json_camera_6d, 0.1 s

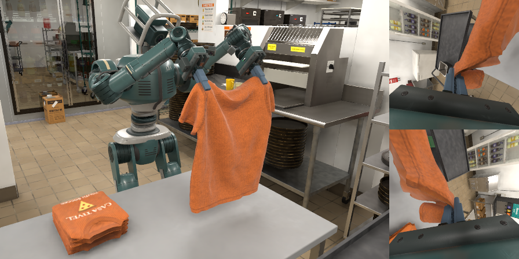R 34 -128 959, 39 85 -36, 39 -51 -77, 3. L 240 -167 1094, 40 85 -35, -40 50 77, 3. Base. Camera 675, 2 -95 -32
{"right": {"position": [0.034, -0.128, 0.959], "rotation": [0.832, -0.155, 0.532, 0.395, -0.509, -0.765], "gripper": 0.003}, "left": {"position": [0.240, -0.167, 1.094], "rotation": [-0.825, 0.164, -0.540, -0.401, 0.503, 0.766], "gripper": 0.003}, "base": [0.000, 0.000, 0.000]}

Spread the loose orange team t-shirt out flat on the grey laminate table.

{"right": {"position": [0.038, -0.115, 0.930], "rotation": [0.829, -0.158, 0.537, 0.366, -0.573, -0.734], "gripper": 0.000}, "left": {"position": [0.246, -0.154, 1.065], "rotation": [-0.826, 0.164, -0.540, -0.368, 0.568, 0.736], "gripper": 0.000}, "base": [0.000, 0.000, 0.000]}
